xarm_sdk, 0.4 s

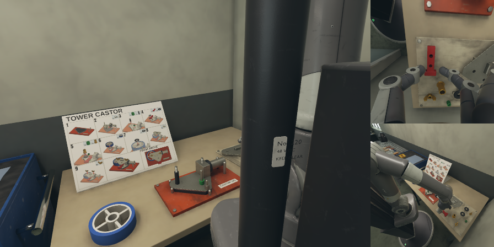R 404 -110 73, 5 3 -100, 92 39 5, 31, tips 0 -28 176, 30 125 157, 0 26 178, -30 125 157. Base. Camera -244 256 435, 95 -7 -31, -9 -99 -6
arm.set_servo_cartesian([403.8, -109.9, 72.5, 177.0, -0.4, 112.7])
arm.set_gripper_position(174)
arm.move_thumb(0.0, -28.2, 175.5)
arm.move_index(30.3, 124.7, 157.0)
arm.move_middle(0.0, 26.3, 177.8)
arm.move_ring(-30.3, 124.7, 157.0)
base.move(0.0, 0.0, 0.0)

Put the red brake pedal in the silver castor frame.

arm.set_servo_cartesian([403.9, -111.5, 62.0, 177.2, 0.1, 112.7])
arm.set_gripper_position(175)
arm.move_thumb(0.0, -28.9, 175.5)
arm.move_index(30.3, 124.0, 157.6)
arm.move_middle(0.0, 26.4, 177.8)
arm.move_ring(-30.3, 124.0, 157.6)
base.move(0.2, 0.0, 0.0)
